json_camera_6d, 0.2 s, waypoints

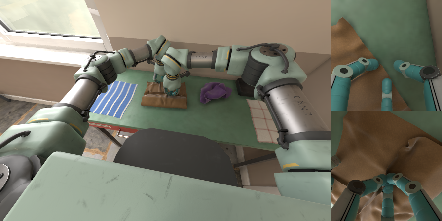R 32 -103 644, 1 38 93, -5 93 -38, 0, tips 0 -7 147, 7 3 149, -2 4 148. L -21 -198 723, 0 39 92, 1 -92 39, 32, tips 0 22 147, 22 -12 146, -22 -12 146. Base. Head 10 56. Camera 1248, 0 -56 -83
{"right": {"position": [0.032, -0.103, 0.644], "rotation": [0.999, 0.045, -0.029, -0.053, 0.925, -0.375], "gripper": 0.000, "thumb": [0.000, -0.007, 0.147], "index": [0.007, 0.003, 0.149], "middle": [-0.002, 0.004, 0.148]}, "left": {"position": [-0.021, -0.198, 0.723], "rotation": [-1.000, -0.010, 0.007, 0.012, -0.919, 0.393], "gripper": 0.032, "thumb": [0.000, 0.022, 0.147], "index": [0.022, -0.012, 0.146], "middle": [-0.022, -0.012, 0.146]}, "base": [0.000, 0.000, 0.000], "head": [0.173, 0.976]}

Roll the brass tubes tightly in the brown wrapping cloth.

{"right": {"position": [0.032, -0.103, 0.644], "rotation": [0.999, 0.045, -0.029, -0.053, 0.925, -0.375], "gripper": 0.052, "thumb": [0.000, 0.025, 0.123], "index": [-0.034, -0.019, 0.108], "middle": [0.034, -0.019, 0.108]}, "left": {"position": [-0.021, -0.195, 0.724], "rotation": [-1.000, -0.009, 0.006, 0.011, -0.919, 0.393], "gripper": 0.024, "thumb": [0.000, 0.016, 0.147], "index": [0.018, -0.011, 0.147], "middle": [-0.019, -0.010, 0.147]}, "base": [0.000, 0.000, 0.000], "head": [0.172, 0.976]}
